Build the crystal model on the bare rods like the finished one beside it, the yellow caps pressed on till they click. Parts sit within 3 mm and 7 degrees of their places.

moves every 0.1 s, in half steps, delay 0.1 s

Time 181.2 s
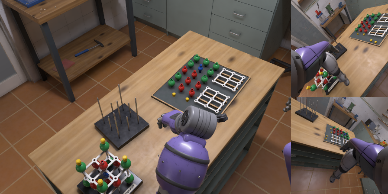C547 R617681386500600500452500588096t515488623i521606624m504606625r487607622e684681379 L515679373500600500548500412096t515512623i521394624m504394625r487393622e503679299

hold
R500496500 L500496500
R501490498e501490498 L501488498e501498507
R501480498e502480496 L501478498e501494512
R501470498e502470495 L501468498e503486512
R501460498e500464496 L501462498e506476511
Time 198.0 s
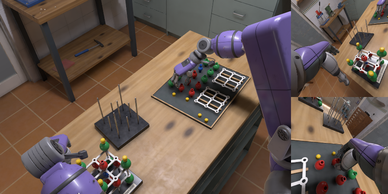C547 R530732486495600498403495477024t515527625i524567625m507567625r490540566e609657454 L432677352500600500530500405096t515512623i521394624m504394625r487393622e486660285

Rt500505500i500495500m500494500
Rt500505500i500495500m500494500
Rt500505500i500495500m500494500
Rt500505500i500494500m500494500
Rt500505500i500494500m500494500
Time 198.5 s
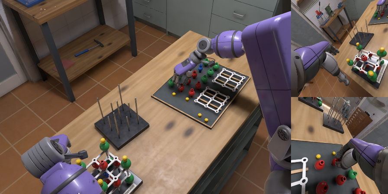C547 R530732486495600498403495477007t515535625i524559626m507557626r490540566e609657454 L432677352500600500530500405096t515512623i521394624m504394625r487393622e486660285

Rt500503500m500494500
Rt500504499i499498499m499498499r500500499
Rt501509496i499497498m499497497r500500498
Rt501514495i499495498m499496497r500500497
Rt501512496i499494498r500500497
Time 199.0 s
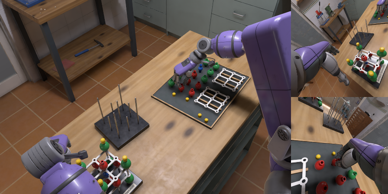C547 R530731486495600499403495477004t515537624i524557626m506555625r490541564e609657454 L432677352500600500530500405096t515512623i521394624m504394625r487393622e486660285

R500498500m500495498r500500497
R500484500r500500497
R500464500r500500497
R495436496r500500497
R487418489i498492497r500500497
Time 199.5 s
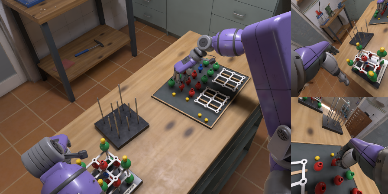C547 R530724486495600499403495477003t515537624i524557626m506554625r490541560e611655454 L432677352500600500530500405096t515512623i521394624m504394625r487393622e486660285

R464420474
R441432458r499501498
R422446444e468480507
R416454439e454474507
R416458439r500501499e449476504
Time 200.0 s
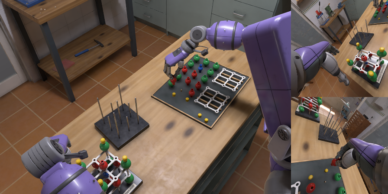C547 R514707474495600498403495477003t515537624i524557626m506554625r490542557e606651454 L432677352500600500530500405096t515512623i521394624m504394625r487393622e486660285

R418462440
R414460438
R416462439502502501500
R418464440
R418460440
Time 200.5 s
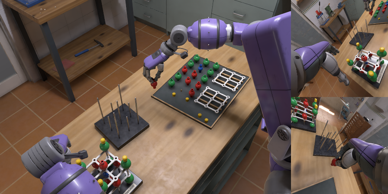C547 R492697458496600499403496478003t515537624i524557626m506554625r490542556e590645454 L432677352500600500530500405096t515512623i521394624m504394625r487393622e486660285

R417460442500500500500e424468483
R417462442e420464477
R416460439
R420464441
R422466442
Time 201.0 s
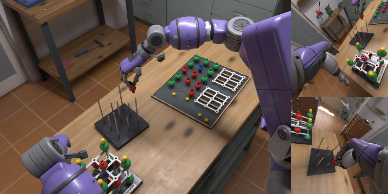C547 R470687442496600499403496478003t515537624i524557626m506554625r490542556e569637447 L432677352500600500530500405096t515512623i521394624m504394625r487393622e486660285

R428476447
R450500465
R477520484
R493520496
hold
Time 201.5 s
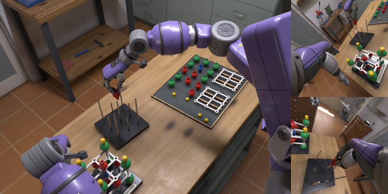C547 R459687434496600499403496478003t515537624i524557626m506554625r490542556e558638442 L432677352500600500530500405096t515512623i521394624m504394625r487393622e486660285

hold
hold
R500500500501500503500
R502502501503500504500
R502502501504502506500m500497499r500501500
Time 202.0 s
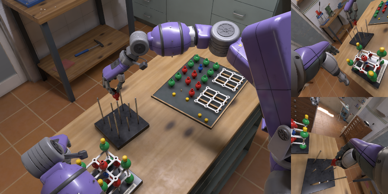C547 R459687434495600500403495478003t515537624i524557626m506554625r490542556e558638442 L432677352500600500530500405096t515512623i521394624m504394625r487393622e486660285

R500502500505500509500
R500504500503500508500
R500506500502500505500
R500512500e504500502
R501518498e502502501
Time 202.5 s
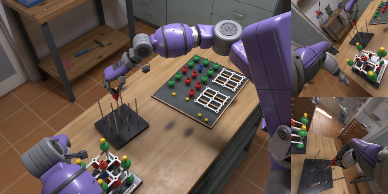C547 R459688435489599503403490478003t515537624i524557626m507554625r490543556e561638444 L432677352500600500530500405096t515512623i521394624m504394625r487393622e486660285

R501522498e502504501
R500528500e497510501
R500542500e499516502
R500558500e495524502
R502570501e495528502
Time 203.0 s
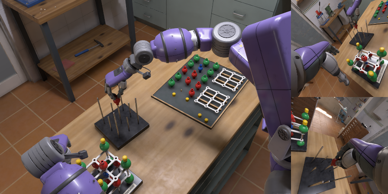C547 R459698435489599503403490478003t515537624i524557626m507554625r490543556e560641444 L432677352500600500530500405096t515512623i521394624m504394625r487393622e486660285

R500572500e491532500
R502572501e489532499
R500560500e492528498
R502548501e492522498
R500532500e496514498
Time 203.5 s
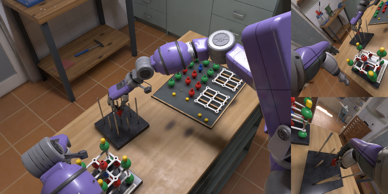C547 R459716435489599503403490478003t515537624i524557626m507554625r490543556e558649444 L432677352500600500530500405096t515512623i521394624m504394625r487393622e486660285

R500516500
hold
R500500500
hold
Rt501508498i499494498m500498500
Rt500503499i500498499m500499500
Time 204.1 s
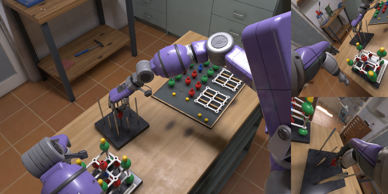C547 R459717435489599503403490478003t515537624i524557626m507554625r490543556e558650444 L432677352500600500530500405096t515512623i521394624m504394625r487393622e486660285

Rt500499500i500501500m500501500
Rt500499500i500502500m500502500
Rt500498500i499502500m500502500
Rt500498500i500502500m500503500
Rt500495500i500505500m500507500r500499501
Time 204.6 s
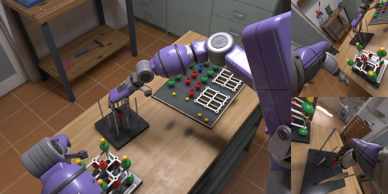C547 R459717435489599503403490478008t515534624i524559626m507556625r490543556e558650444 L432677352500600500530500405096t515512623i521394624m504394625r487393622e486660285

Rt500495500i500506500m500509500r500499505
Rt500496500r500497507
Ri500502500r500498507
Rr500499505
hold
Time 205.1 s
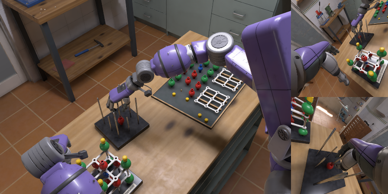C547 R459717435489599503403490478020t515529624i524565626m507565625r490540564e558650444 L432677352500600500530500405096t515512623i521394624m504394625r487393622e486660285

Rt500499500
hold
Rr500500501
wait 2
R500482500t500495500i500505500m500505500
R500462500t500489500i500511500m500511500
R500434500t500488500i500511500m500511500
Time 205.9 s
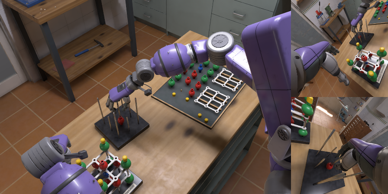C547 R459713435489599503403490478031t515524624i524570626m507570626r490540566e558648444 L432677352500600500530500405096t515512623i521394624m504394625r487393622e486660285

R502416501
R505400504498502499500e517452502
R512400512497504501500
R534428535493512501500
R556462558488520501500
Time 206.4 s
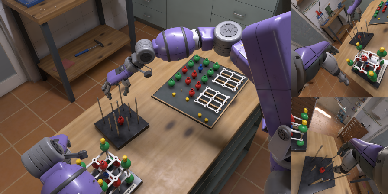C547 R462691438488599501402489482046t515516624i524577626m507577626r490540566e565639446 L432677352500600500530500405096t515512623i521394624m504394625r487393622e486660285

R568496571487524500500
R567516573485524499500e572510526
R563532566485522499500
R561538563487522500500
R559542562488522501500
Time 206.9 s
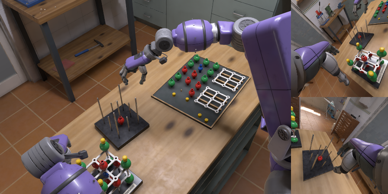C547 R479695456487599491401487505046t515516624i524577626m507577626r490540566e583642453 L432677352500600500530500405096t515512623i521394624m504394625r487393622e486660285

R556542558488520501500
R556542558488520501500
R556542558488520501500
R554542558490520502500
R556544558489520499500e539516501
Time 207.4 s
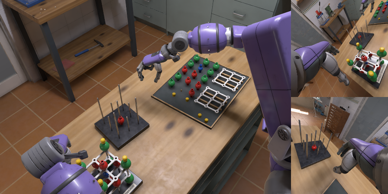C547 R494706471483597483404487525046t515516624i524577626m507577626r490540566e596649455 L432677352500600500530500405096t515512623i521394624m504394625r487393622e486660285

R558544559489520499500e533512501
R556540558488520501500
R556542558488520501500
R556542558488520501500
R556542558488520501500
